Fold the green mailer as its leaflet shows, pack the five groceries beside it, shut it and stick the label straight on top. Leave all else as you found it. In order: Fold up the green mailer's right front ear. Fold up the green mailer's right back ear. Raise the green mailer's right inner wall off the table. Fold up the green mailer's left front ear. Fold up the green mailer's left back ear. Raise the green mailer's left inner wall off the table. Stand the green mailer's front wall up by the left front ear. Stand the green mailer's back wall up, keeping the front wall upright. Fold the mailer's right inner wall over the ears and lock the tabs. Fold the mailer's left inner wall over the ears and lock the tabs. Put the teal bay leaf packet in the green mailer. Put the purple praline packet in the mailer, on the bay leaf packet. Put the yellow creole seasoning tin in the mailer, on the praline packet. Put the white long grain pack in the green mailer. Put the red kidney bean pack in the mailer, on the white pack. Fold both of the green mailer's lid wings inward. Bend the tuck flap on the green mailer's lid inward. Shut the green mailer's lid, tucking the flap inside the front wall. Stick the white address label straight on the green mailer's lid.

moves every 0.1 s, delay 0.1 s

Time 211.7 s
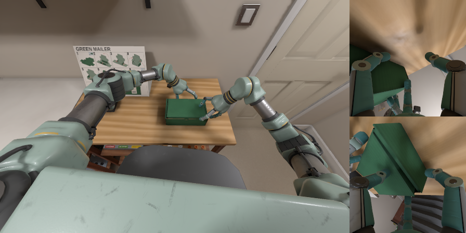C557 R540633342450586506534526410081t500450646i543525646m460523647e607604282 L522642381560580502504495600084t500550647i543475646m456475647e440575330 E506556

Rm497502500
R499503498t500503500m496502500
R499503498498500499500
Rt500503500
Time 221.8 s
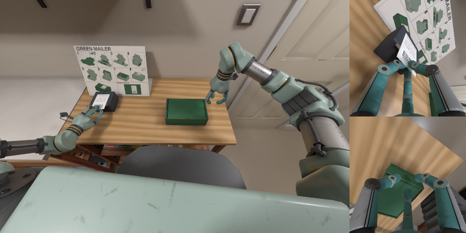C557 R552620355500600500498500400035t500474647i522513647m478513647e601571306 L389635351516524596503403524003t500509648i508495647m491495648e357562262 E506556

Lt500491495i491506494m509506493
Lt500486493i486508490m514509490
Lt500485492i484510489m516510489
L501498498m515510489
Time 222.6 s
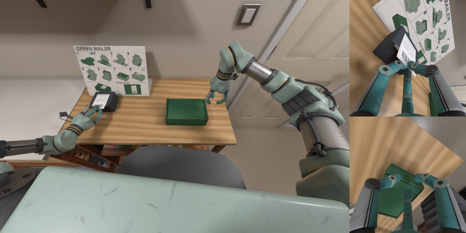C557 R552620355500600500498500400035t500474647i522513646m478513647e601571306 L389634351516524596503403524000t500508647i506496646m495496646e357561261 E506556

L501472478
L501465479
L501471486
hold
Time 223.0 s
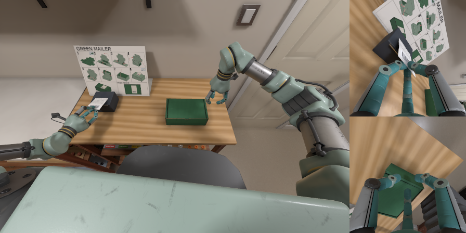C557 R552620355500600500498500400035t500474647i522513647m478513647e601571306 L389626344516524596503403524000t500508647i506496646m495496646e355554254 E506556

L502494498
hold
hold
R502506498e500500500 L521488496
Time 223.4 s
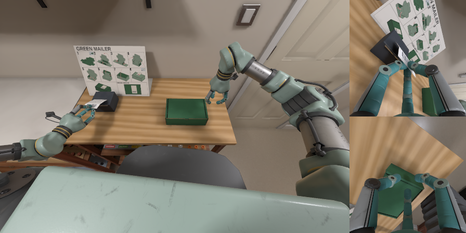C557 R552620355500600500498500400035t500474647i522513646m478513647e601571306 L389622343516524596503403524000t500508647i506496646m495496646e355551251 E506556

R503512497e501501499 L542478494
R503512498e501501499 L563478497
L571486501500500499500
L576494505
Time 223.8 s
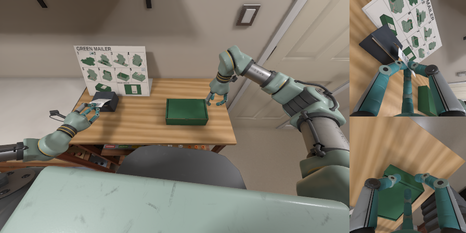C557 R552623355500600500498500400035t500474647i522513647m478513647e602571305 L401617342516524596503403524000t500508647i506496646m495496646e355552252 E506556

L576497507
L576498506
L576498504e530559553
L577498502500500499500e539563553
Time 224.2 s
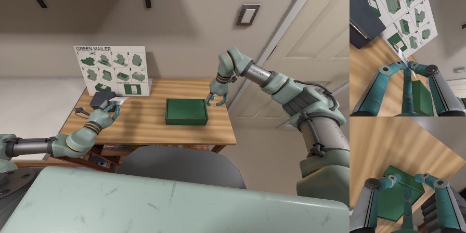C557 R552624355500600500498500400035t500474647i522513647m478513647e602571305 L427615344516524596502403524000t500508647i506496646m495496646e359567268 E506556

L577498501e549564552
R501499498 L577498500e558563550
L577498499e566562545
L577499498e573560538
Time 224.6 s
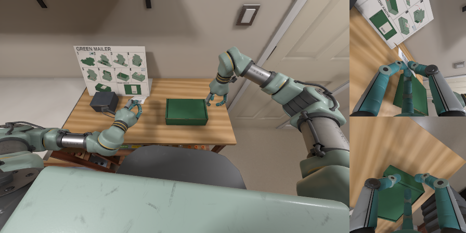C557 R552624355500600500498500400035t500474647i522513647m478513647e602571305 L454616345517524596501403524000t500508647i506496646m495496646e375589286 E506556

L577500496500501499500e578555530
L576500495e581548522
L576501494e582542516
L576501493501500499500e583534511
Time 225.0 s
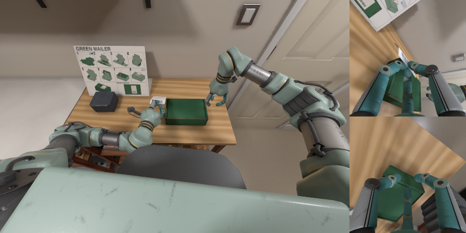C557 R552624354500600500498500400035t500474647i522513647m478513647e601571305 L481616344517524595501403524000t500508647i506496646m495496646e402609297 E506556

L576501493e583527507
L576501493500500499500e581519504
L571501493
L549500495
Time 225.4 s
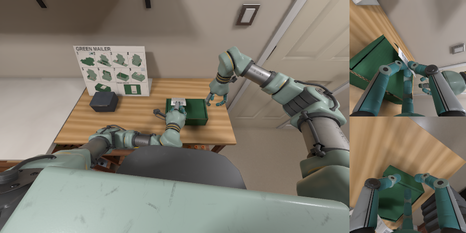C557 R552623354500600500498500400035t500474647i522513647m478513647e601571305 L507617342517523596500403524000t500508647i506496646m495496646e431621299 E506556

L524499497
hold
hold
hold
